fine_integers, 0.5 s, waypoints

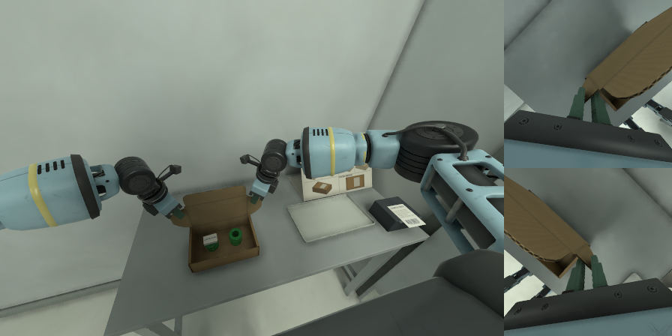R 528 -136 176, 19 21 -96, 82 -57 3, 13. L 530 124 175, 17 -21 -96, -83 -56 -3, 13. Base. Head -15 37. Camera 133 -22 628, 77 -20 -61, -25 -97 0
52810,-13641,17596,-26667,-13944,-4044,1328,53011,12387,17482,26620,-14153,3850,1337,0,0,0,-2547,6533

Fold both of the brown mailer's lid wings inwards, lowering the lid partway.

51916,-12645,17601,-29117,-8796,-4655,1211,52062,11520,17400,29036,-9127,4450,1174,-15,-2,-1,-2536,6528
